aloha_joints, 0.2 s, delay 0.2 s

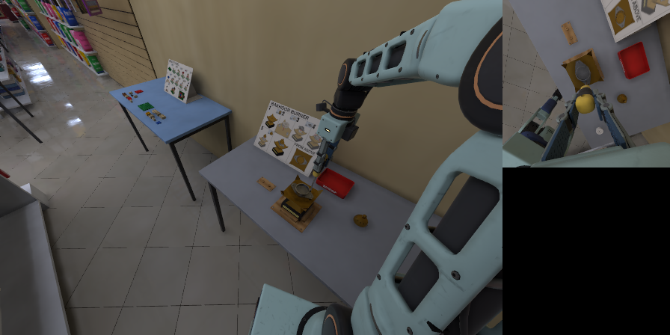R joints -3 16 8 100 -2 65 135, 483 77 328, 0 0 -100, 83 -55 0, 31. Torso joints 412. Base. Camera -5 161 750, 66 23 -72, 34 -94 0
[-0.047, 0.271, 0.147, 1.738, -0.041, 1.136, 2.362, 0.22, 0.412, 0.000, 0.000, 0.000]

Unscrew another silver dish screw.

[-0.043, 0.273, 0.142, 1.758, -0.045, 1.118, 2.355, 0.15, 0.412, 0.000, 0.000, 0.000]
